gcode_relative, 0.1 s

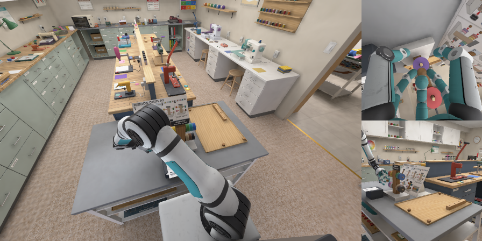R 548 178 117, 23 -74 -64, 35 -55 76, 47, tips 0 -53 147, 50 -17 147, 11 17 150, 13 -17 94, -19 -5 149. Base. Camera 20 166 843, 67 -20 -71, -28 -96 0

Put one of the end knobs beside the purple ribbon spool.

G91 G1 X-0.2 Y-1.0 Z0.0 A0.0 B0.0 C0.0 S44.9
